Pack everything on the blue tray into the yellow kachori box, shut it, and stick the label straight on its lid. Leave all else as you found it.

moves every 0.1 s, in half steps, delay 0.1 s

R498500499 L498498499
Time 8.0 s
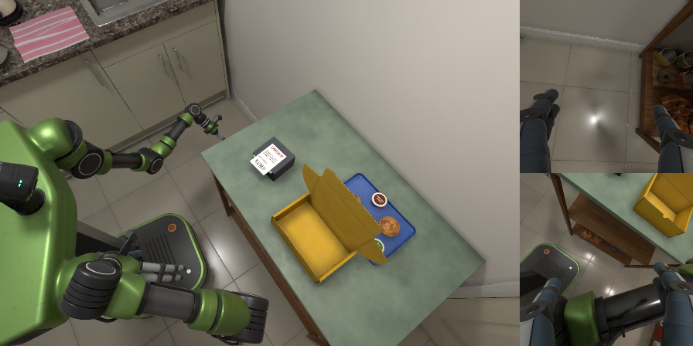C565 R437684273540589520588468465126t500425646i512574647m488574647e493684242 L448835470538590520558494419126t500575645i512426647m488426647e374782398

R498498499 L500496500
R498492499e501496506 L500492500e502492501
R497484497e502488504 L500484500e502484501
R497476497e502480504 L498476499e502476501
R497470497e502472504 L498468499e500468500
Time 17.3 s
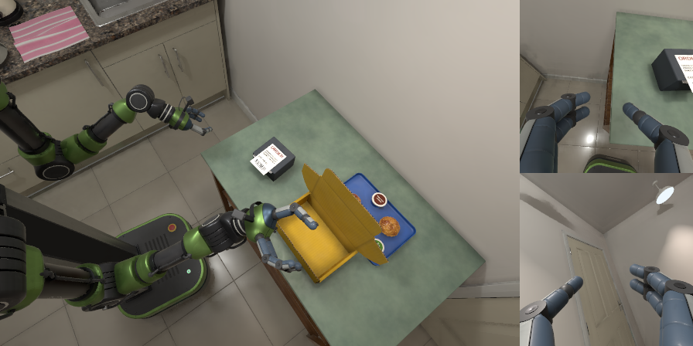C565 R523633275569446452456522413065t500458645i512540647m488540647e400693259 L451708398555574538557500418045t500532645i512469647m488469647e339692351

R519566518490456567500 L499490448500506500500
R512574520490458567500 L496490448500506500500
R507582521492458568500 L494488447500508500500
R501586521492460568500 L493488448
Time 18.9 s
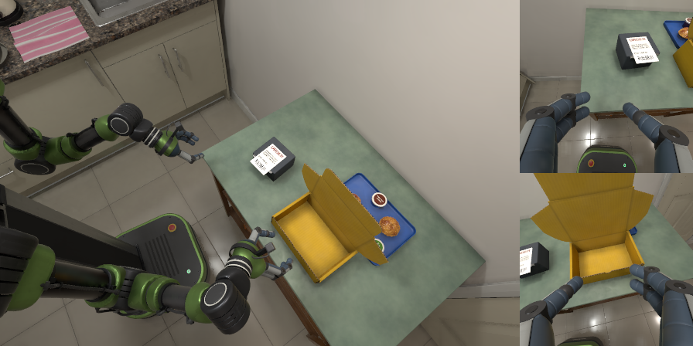C565 R514684281564570532545500411065t500458645i512540647m488540647e415692258 L448701368559574531546500411045t500532645i512469647m488469647e328690354

hold
hold
hold
hold
hold
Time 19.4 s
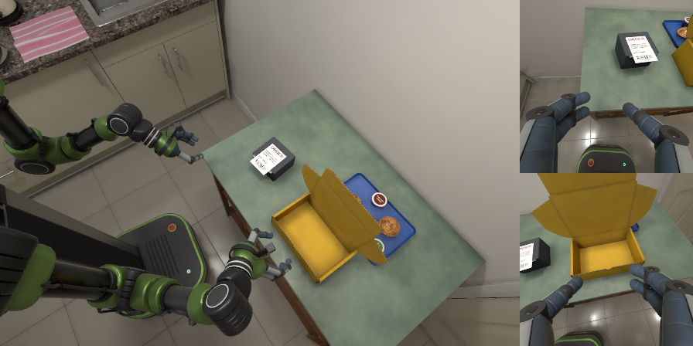C565 R513685281562572532546500411065t500458645i512540647m488540647e416692258 L448701368559575530546500411045t500532645i512469647m488469647e327690354

R496498499 L497498500
hold
hold
hold
hold
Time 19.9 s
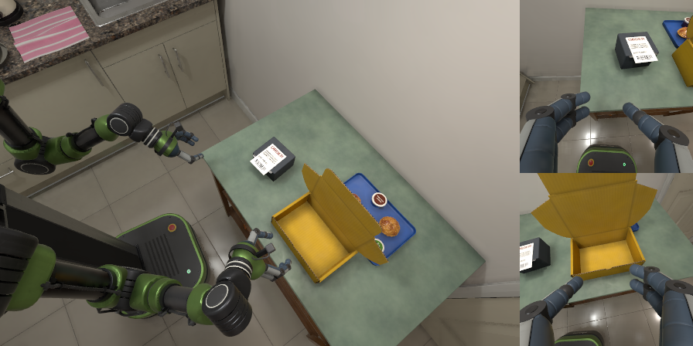C565 R513685281562572532546500411065t500458645i512540647m488540647e416692258 L448701368559575530546500411045t500532645i512469647m488469647e327690354

B501498500
B503492502
R498498499 B507483504
B512473505
B516465506
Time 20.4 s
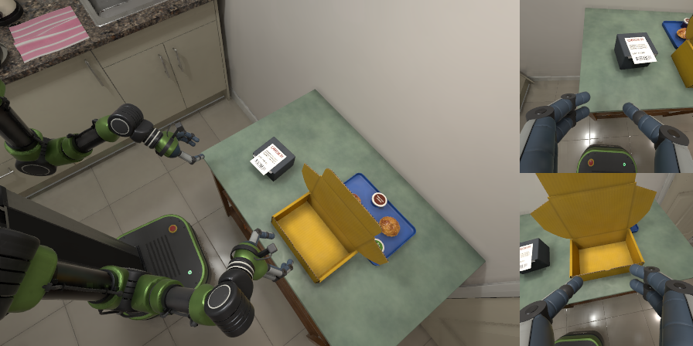C565 R515684280562572532546499411065t500458645i512540647m488540647e419692256 L450701367559574530546500411045t500532645i512469647m488469647e330690352

B519457508
B521450510
B523445511
B525442512
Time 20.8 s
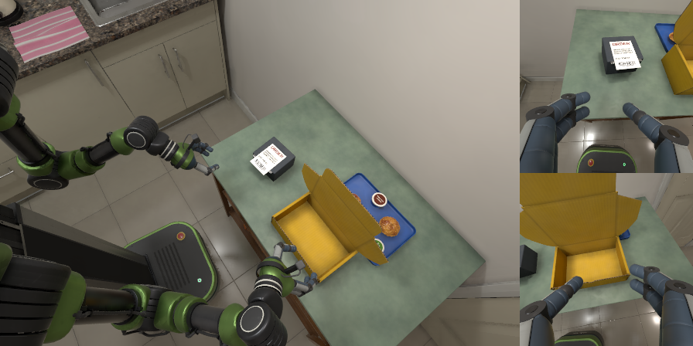C565 R532684271561572534548500413065t500458645i512540647m488540647e435692245 L464701356558575532548500412045t500532645i512469647m488469647e344690339

B527439512
B528437513
B528436513
B527438512
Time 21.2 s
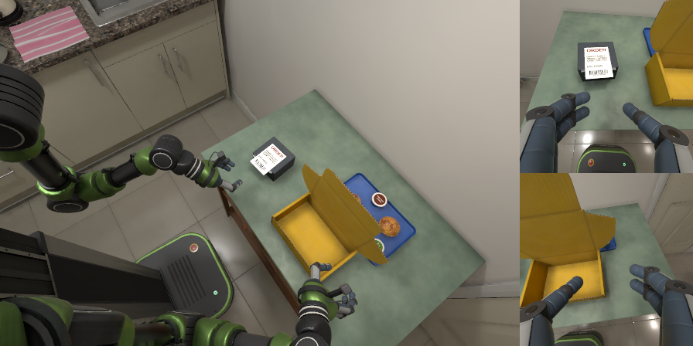C565 R554684260560572536552500414065t500458645i512540647m488540647e459692230 L484701342557575534551500414045t500532645i512469647m488469647e365690321

B526440511
L494498501 B524444511
B522450510
B519457509
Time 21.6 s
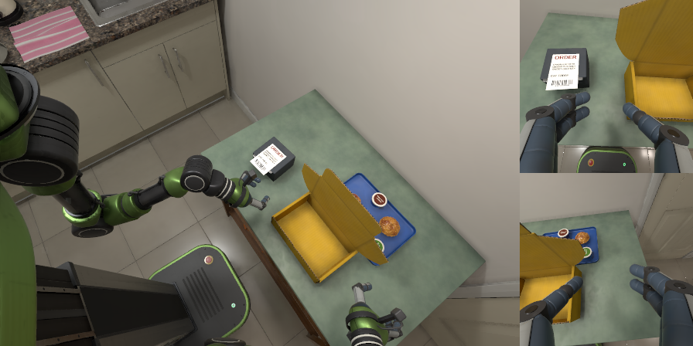C565 R578685248558572538555500416065t500458645i512540647m488540647e484692216 L505701329556575536554500416045t500532645i512469647m488469647e386690303

B516463507
B512471506
B508480504
B505490502
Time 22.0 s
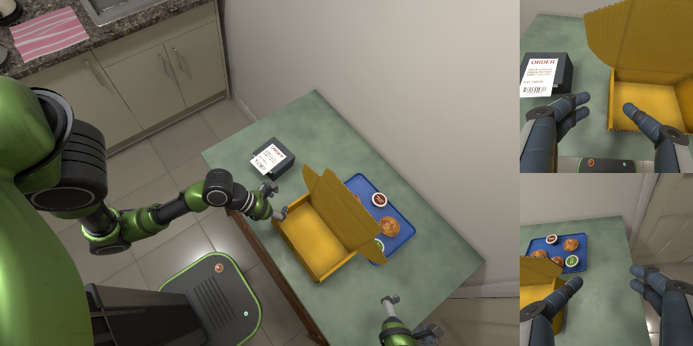C565 R593685242557572539557500418065t500458645i512540647m488540647e499692208 L518701321555575538556500417045t500532645i512469647m488469647e399690292

hold
hold
hold
hold
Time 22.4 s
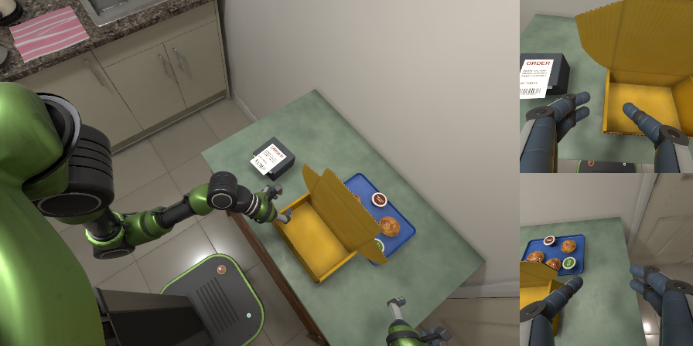C565 R595684242557572540557500418065t500458645i512540647m488540647e502692206 L520701320555575538557500418045t500532645i512469647m488469647e401690291

hold
L510522500t500496500i500504500m500504500
L519544505t500495500i500505500m500505500
L525562510t500495500i500505500m500505500
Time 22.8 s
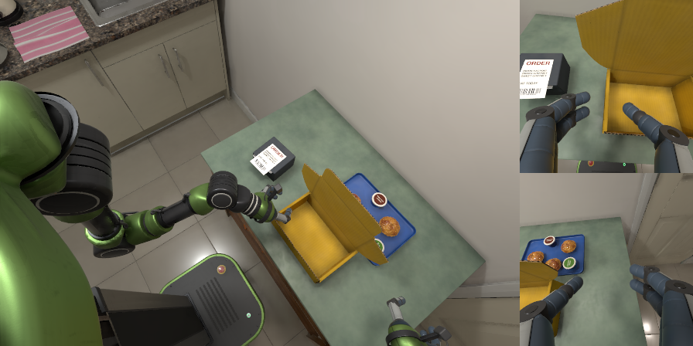C565 R595685242557572540557500418065t500458645i512540647m488540647e502692207 L520702320555575538556500417044t500531645i512470647m488470647e402690291

L527566511t500495500i500505500m500505500
L526564513t500495500i500505500m500505500
L524558514t500495500i500505500m500505500
L524554514t500495500i500505500m500505500
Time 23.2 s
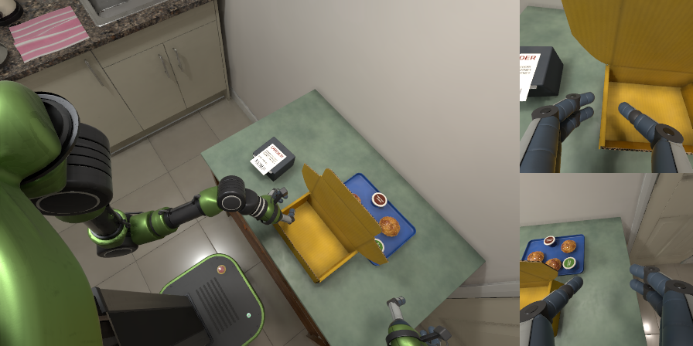C565 R595684242557572539557500418065t500458645i512540647m488540647e502692206 L525712322555575538557500418031t500525645i512476647m488476647e404691291

L523550516t500495500i500505500m500505500
L523550516t500495500i500505500m500505500
L520546516t500495500i500505500m500505500
L514534511t500495500i500505500m500505500
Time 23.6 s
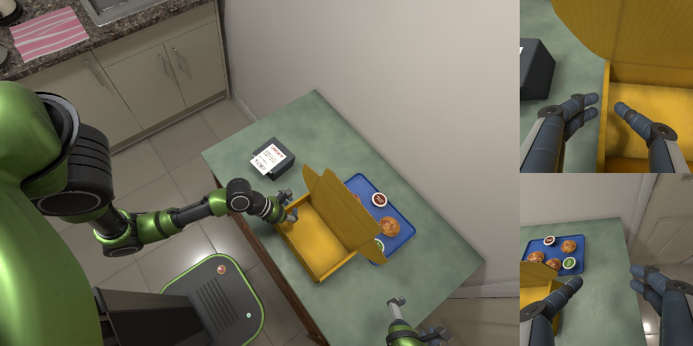C565 R595684242557572540557500418065t500458645i512540647m488540647e502692206 L529721324555575538556500417020t500519645i512482647m488482647e407691292

Lt500495500i500505500m500505500
Lt500495500i500505500m500505500
Lt500495500i500505500m500505500
Lt500495500i500503500m500505500
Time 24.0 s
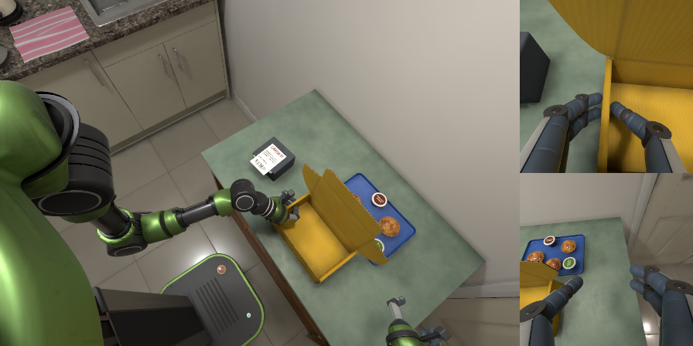C565 R595684242557572540557500418065t500458645i512540647m488540647e502692207 L531726326555575538557500418009t500513645i512487647m488487647e409692292

L496498502t500497499i500503499m500503499
L490498512t500493496i500507497m500506497
L480498528t500488493i500510495m500510495
R497498500 L469498542
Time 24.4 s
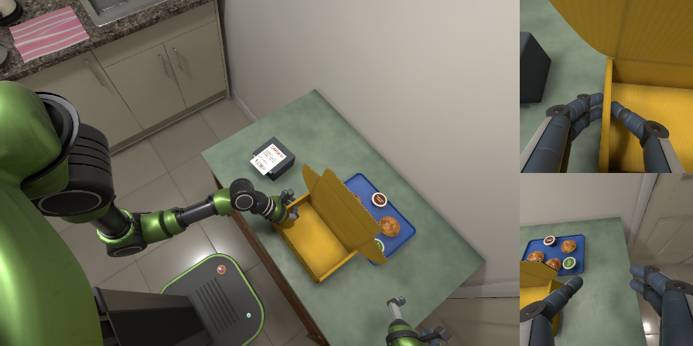C565 R595684242557572540557500418065t500458645i512540647m488540647e502692206 L531726327555575538556500417005t500511645i512489647m488489647e409692292

L463498550t500487494i500510496m500510496
L461498556t500488495
L461498556
L464498551
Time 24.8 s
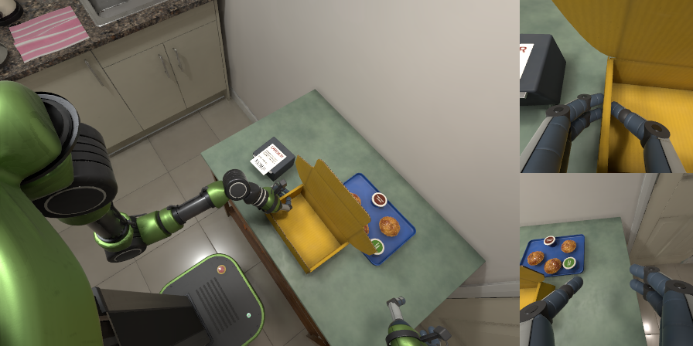C565 R595684242557572540557500418065t500458645i512540647m488540647e502692206 L525726335555575537556500417004t500511645i512489646m488489646e408691289

L468498543
L478498531
hold
hold
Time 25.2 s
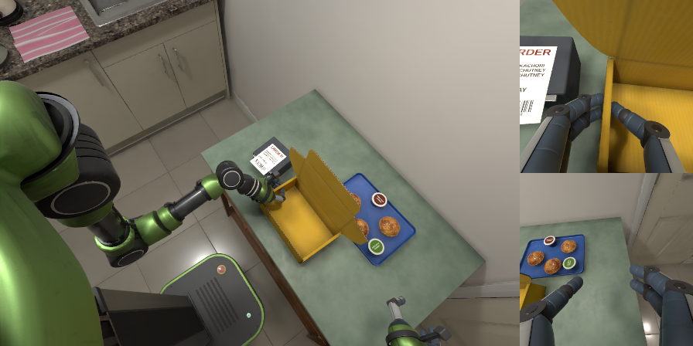C565 R595684242557572540557500418065t500458645i512540647m488540647e502692206 L520726342555575537556500417004t500511645i512489646m488489646e409691287

hold
hold
R493500505 Lt500494497i500505498m500505498
R488502511 Lt500501500i500501500m500501500
R485502519 Lt500502500i500498500m500499500
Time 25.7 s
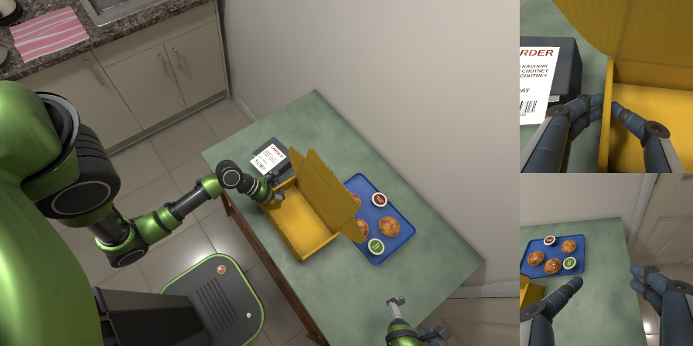C565 R595685242557572540557500418065t500458645i512540647m488540647e502692207 L520726342555575538556500417005t500512645i512489646m488489646e409691286

R484502520 L496494499t500502500i500497500m500497500
R484504520 L489478494t500503500i500496500m500496500
R482504519 L482460488t500508500i500492500m500492500
R482504519 L477448484t500516500i500484500m500484500
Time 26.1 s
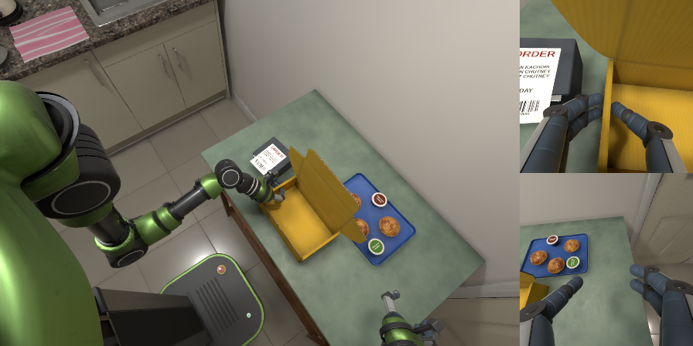C565 R593685246557572539557500418065t500458645i512540647m488540647e499693207 L519724342555575538556500417012t500515645i512486646m488486647e409691286

R481504521 L473442486t500522500i500478500m500478500
R481504523 L463436501t500518500i500482500m500482500
R481504523 L451430522502498501500
R481504523 L437430550502496501500i500495500m500495500
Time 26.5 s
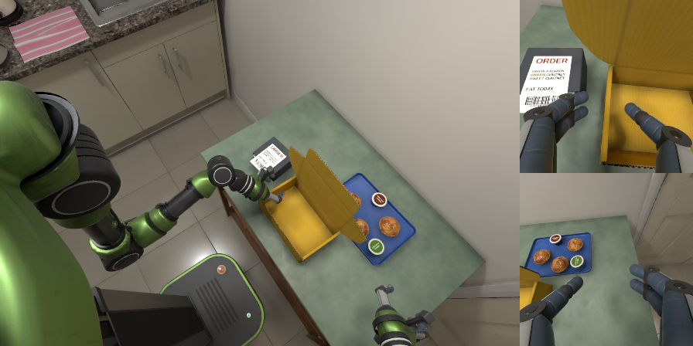C565 R590686249557572539557500418065t500458645i512540647m488540647e496693207 L515714341555575538556500417054t500536645i512465647m488465647e406690284

R481504523 L425432571500494503500
R482504522 L415432580502494501500
R485504519 L408434583503492497500
R485504516 L405436577504492495500
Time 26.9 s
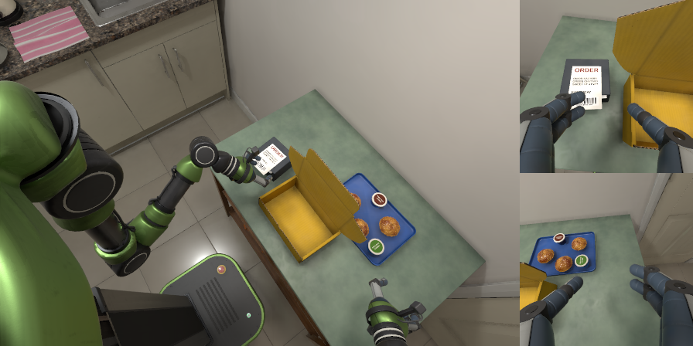C565 R587687253557572539557500418065t500458645i512540647m488540647e493693207 L502702352553575539559501419059t500539645i512463647m488463647e411691281

R485502516500500500500 L407440571505492494500
R485502516 L417448562505492494500
R487502516 L433458551504494495500
L457474532503496497500
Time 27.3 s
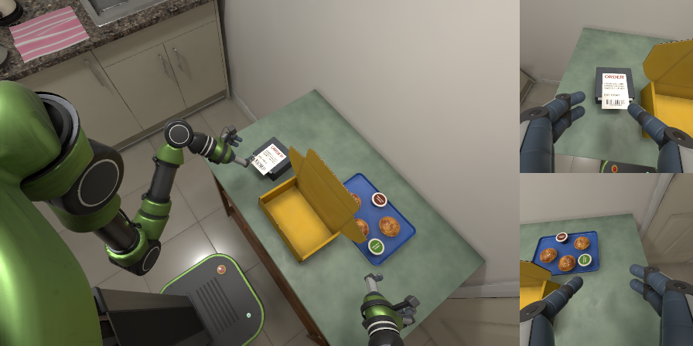C565 R585688256557572539557500418065t500458645i512540647m488540647e491693207 L488693363555572543562500422059t500539645i512463647m488462647e418691281

L477486515
hold
hold
hold
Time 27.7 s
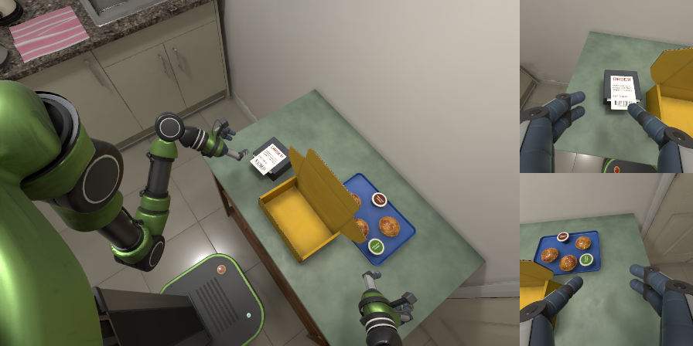C565 R585688257557572539557500418065t500458645i512540647m488540647e491693207 L484690366555571544563500422059t500539645i512463647m488462647e421692283

R515522520497490503500t500501500i500499500m500499500
R534546540496478505500t500505500i500497500m500497500
R554570561492466507500t500501500i500499500m500499500
R564582570491458508500
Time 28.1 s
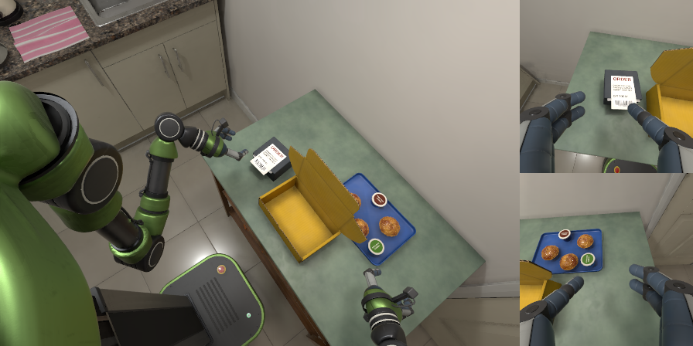C565 R588693261553573542562500422062t500461645i512539647m488539647e494693208 L484690366555571545563500422059t500539645i512463647m488462647e421692283

R568588575491456508500
R563588581492454509500
R544582589491454508500
R524572598489456507500
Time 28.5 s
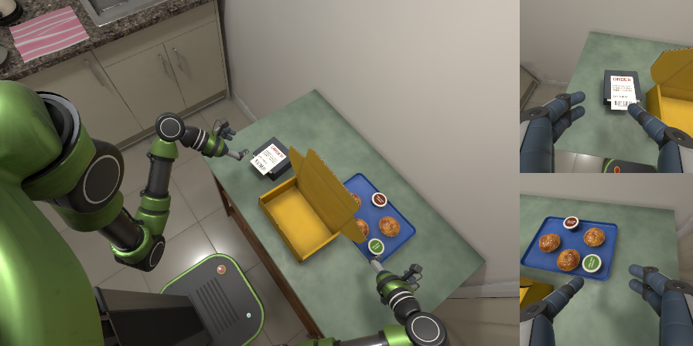C565 R599708274537578550580500440062t500460645i512539647m488539647e510690213 L484690366555571545563500422059t500539645i512463647m488462647e421692283

R505560596489460507500
R495548583491466505500
R493528553493478502500
R494512526
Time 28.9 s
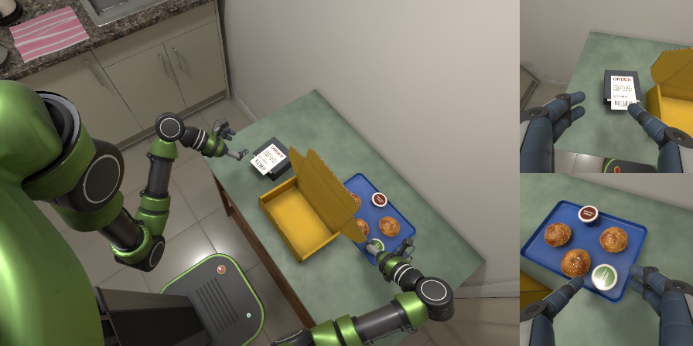C565 R600718290523582552592500460062t500460645i512539647m488539647e523685221 L484690366555571545563500422059t500539645i512463647m488462647e421692282

R497502507
hold
hold
hold
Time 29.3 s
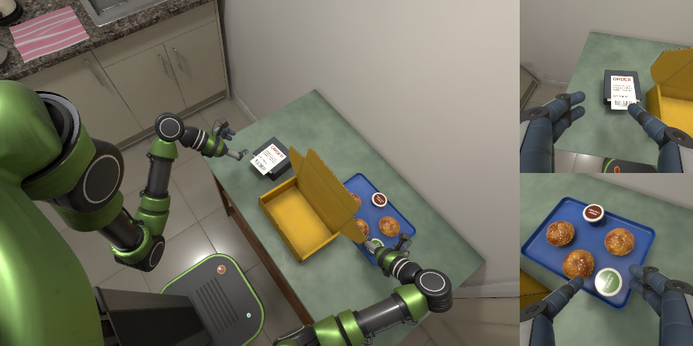C565 R600719292521583552593499462062t500460645i512539647m488539647e525684223 L484690366555571545563500422059t500539645i512463647m488462647e421692282

R500524497
R501548496
R499566494
R499566494
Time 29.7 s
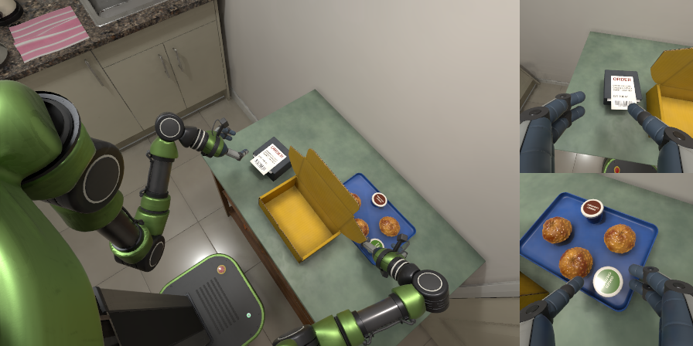C565 R600724292521583552593500463062t500460645i512539647m488539647e525684223 L484690366555571545563500422059t500539645i512463647m488462647e421692282

R498554496500500500500
R498542499
R498524499
hold
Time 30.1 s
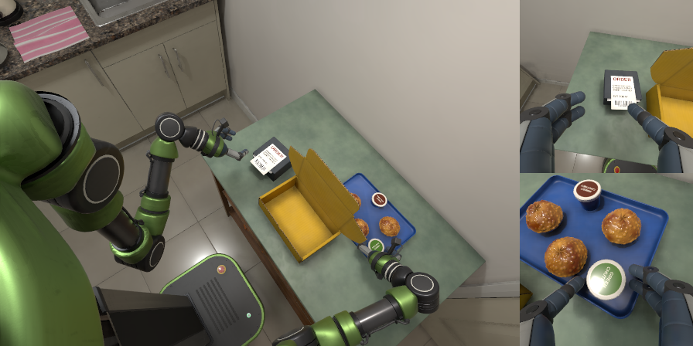C565 R600733291521583552593500463062t500460645i512539647m488539647e525684222 L484690366555571545563500422059t500539645i512463647m488462647e421692282

hold
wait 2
Rt500505500i500495500m500495500
hold
Rt500505500i500495500m500495500
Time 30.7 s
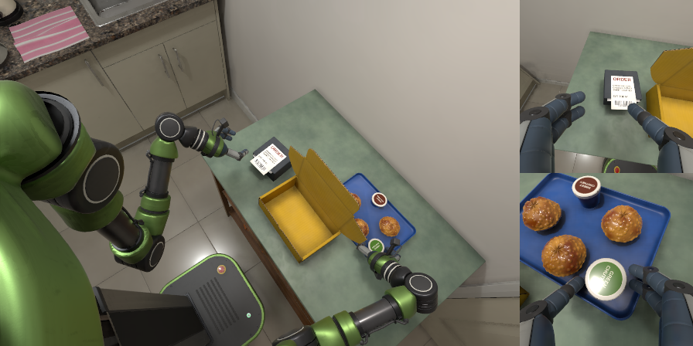C565 R600734291521583552593500463061t500460645i512539647m488539647e525684222 L484690366555571545563500422059t500539645i512463647m488462647e421692282

Rt500505500i500495500m500495500
Rt500505500i500495500m500495500
Rt500505500i500495500m500495500
Rt500501500i500499500m500495500
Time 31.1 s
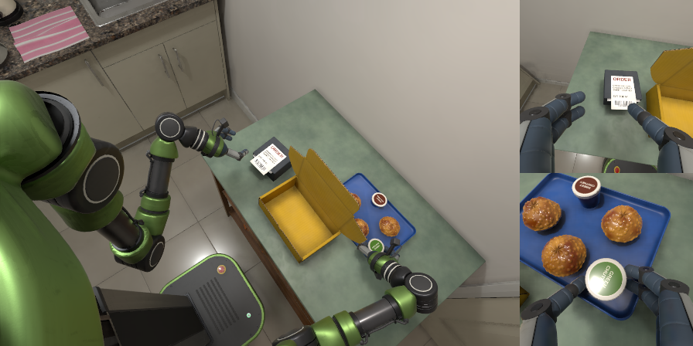C565 R600734291521583552593500463049t500467645i512533647m488532647e525684222 L484690366555571545563500422059t500539645i512463647m488462647e421692282

Rt500499500m500495500
Rm500495500
Rm500495500
Rm500499500
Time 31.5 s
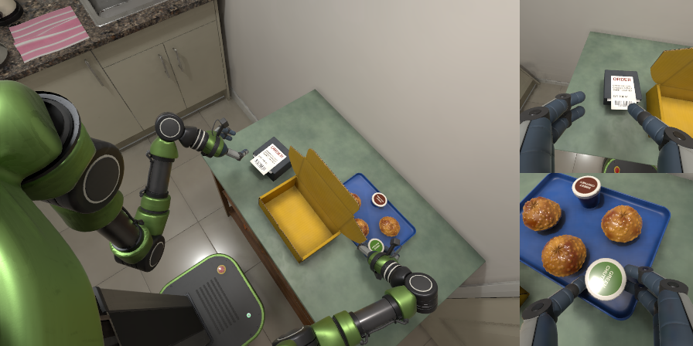C565 R600734291521583552593500463046t500467645i512533647m488527647e525684222 L484690366555571545563500422059t500539645i512463647m488462647e421692282

Rt500504499i500497499m500498499
Rt500508499i500494499m500496499
Rt500510498i500493498m500494498
R494488498i500493499
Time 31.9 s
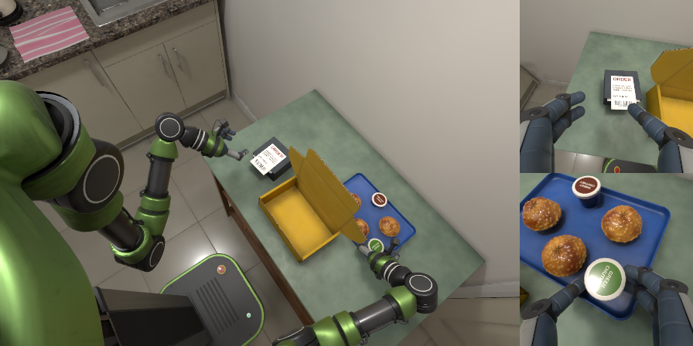C565 R600734291521583552593500463044t500468645i512531646m488526647e525684222 L484690366555571545563500422059t500539645i512463647m488462647e421692282

R488468493i500492499m500493499
R468450482503500500500
R445438466506502499500
R419438450507502501500m500493498
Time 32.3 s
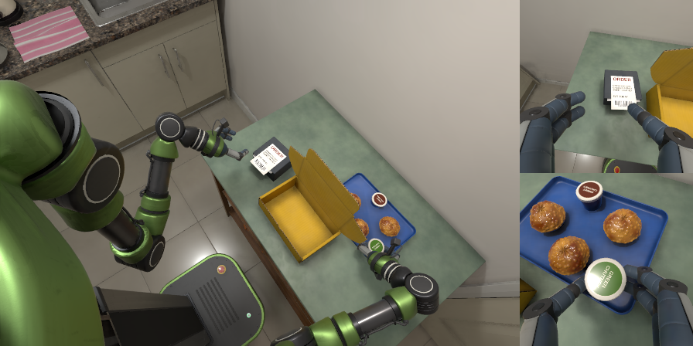C565 R598730290521583552593500462043t500469645i512531646m488526647e523685221 L484690366555571545563500422059t500539645i512463647m488462647e421692282

R400442440510504500500
R386448441510502500500
R378450451510500500500
R376448475509498502500
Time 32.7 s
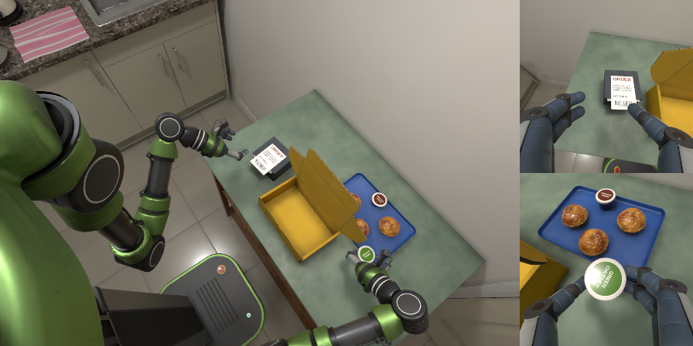C565 R584721281522580555592501461042t500469645i512531647m488525647e507691214 L484690366555571545563500422059t500539645i512463647m488462647e421692282

R378444508506494502500
R387442542502490501500
R400446573499486502500
R412456596496486502500
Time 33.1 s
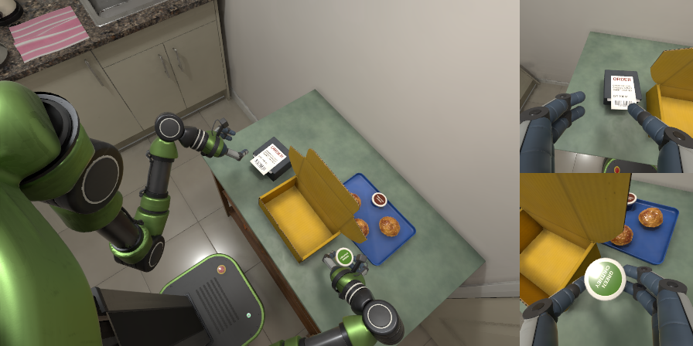C565 R564712281521578558593503463042t500469645i512531647m488525646e493693209 L484690366555571545563500422059t500539645i512463647m488462647e421692283

R421468611496484502500
R426480618496484499500
R429494623496484499500
R431506624496486499500
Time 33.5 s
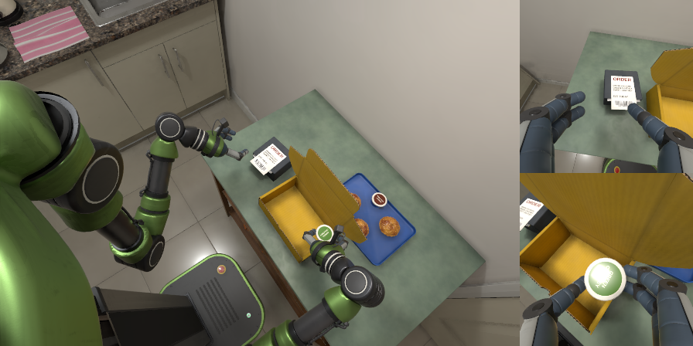C565 R551706295516580558595503469042t500469645i512531647m488525646e494693212 L484690367555571545563500422059t500539645i512463647m488462647e421692283

R435516625496486499500
R439522623496486499500
R443528619496488499500
R450534604498488499500
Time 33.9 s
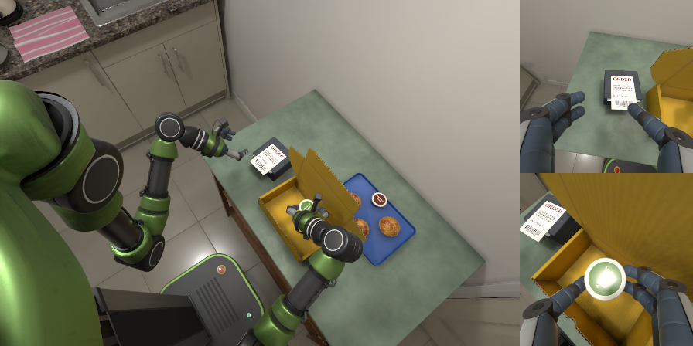C565 R539708318512582556598501478042t500469645i512531647m488525646e499692220 L484690367555571545563500422059t500539645i512463647m488462647e421692283

R462538582498492499500
R473534556500494500500
hold
R494508511
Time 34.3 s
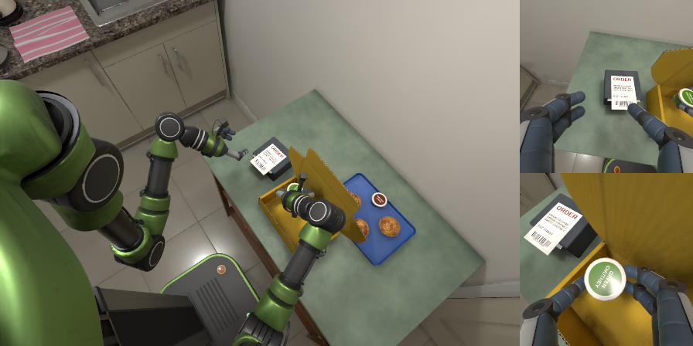C565 R532714334509583555599500483042t500469645i512531647m488525646e501690229 L484690367555571545563500422059t500539645i512463647m488462647e421692283

hold
hold
hold
R501522496
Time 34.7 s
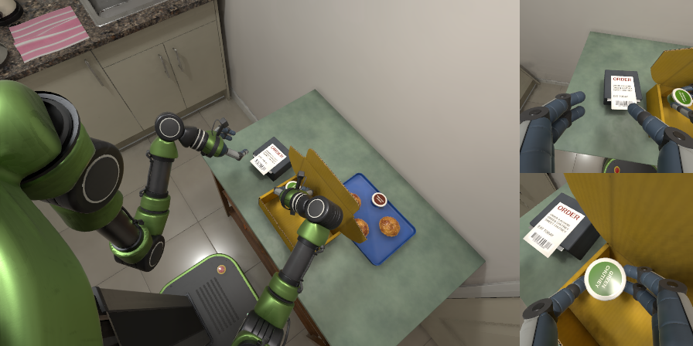C565 R531715335509583555599500484042t500469645i512531647m488525646e501690229 L484690367555571545563500422059t500539645i512463647m488462647e421692282

R502544494500498500500
R502564494
R502570494
R501570496
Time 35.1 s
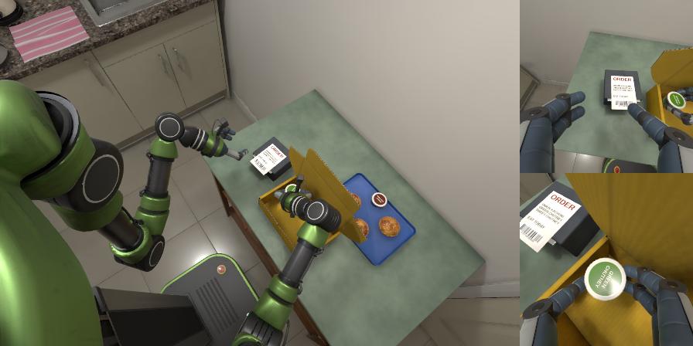C565 R531721335508583555599500485042t500469645i512531647m488525646e501690228 L484690367555571545563500422059t500539645i512463647m488462647e421692283

R498564496
R500550497
R500536497
R500520497
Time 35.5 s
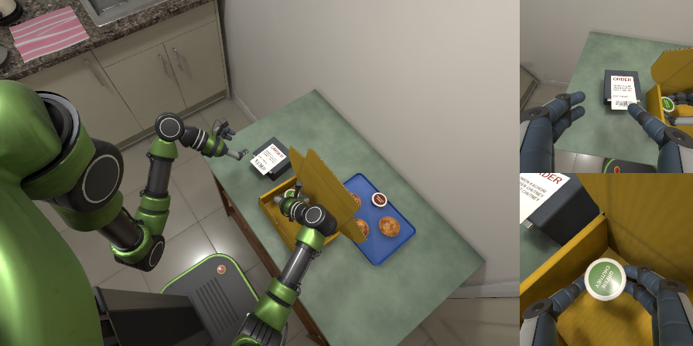C565 R532733335508583555599500485042t500469645i512531647m488525646e500690227 L484690367555571545563500422059t500539645i512463647m488462647e421692283

hold
hold
hold
Rt500504499i500496499m500497499
Rt500501500i500500501m500500501
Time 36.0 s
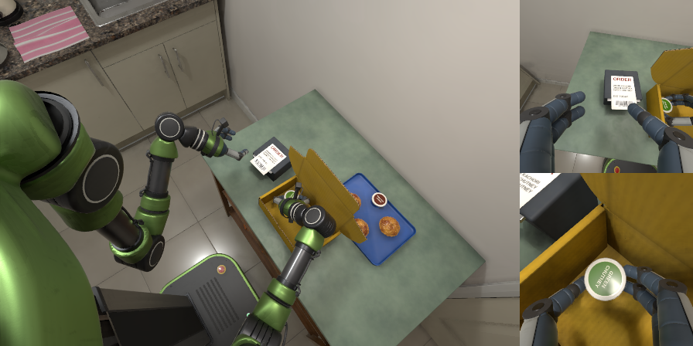C565 R532735335508583555599500485042t500469645i512531647m488525646e500690227 L484690367555571545563500422059t500539645i512463647m488462647e421692283

Rt500499500i500502500m500501500
Rt500497500i500503500m500503500
Rt500496500i500504499m500504499
Rt500494500i500505500m500509500
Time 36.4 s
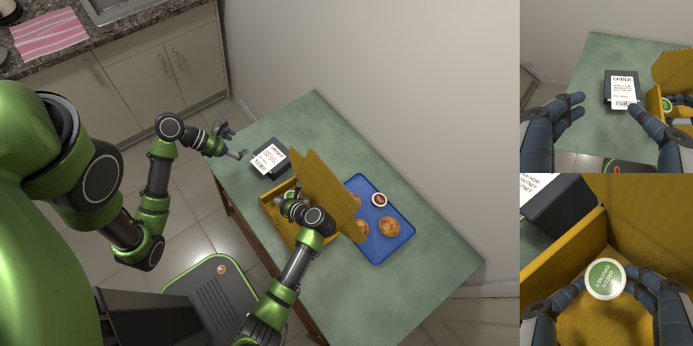C565 R532735335508583555599500485047t500466645i512533647m488527647e500690227 L484690367555571545563500422059t500539645i512463647m488462647e421692283

Rt500496500i500503500
Rt500499500m500506500
Rt500500501
hold
R498484496501500498500
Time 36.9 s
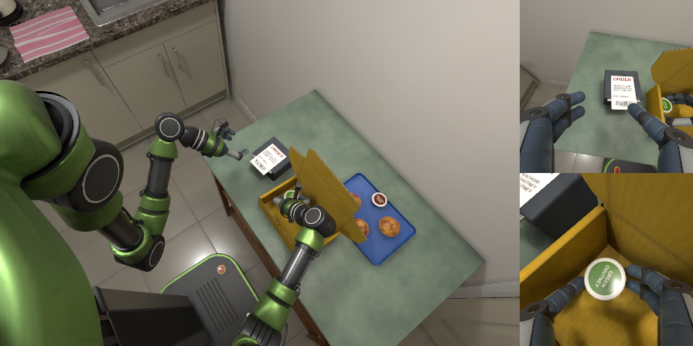C565 R532735335508583555599500485057t500462645i512537647m488535647e500690227 L484690367555571545563500422059t500539645i512463647m488462647e421692283

R502460491
R508432473504500495500
R519412448509502492500
R530410419516504487500
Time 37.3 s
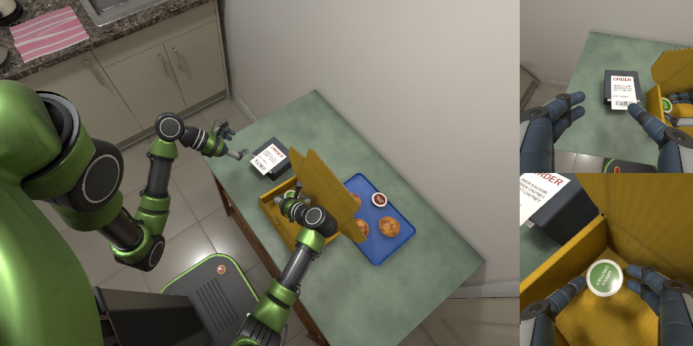C565 R532729333509582556599499485057t500462646i512537647m488536646e500691226 L484690367555571545563500422059t500539645i512463647m488462647e421692283

R540422393521504483500
R548438377523506480500
R552454365525506479500
R555468362525506479500
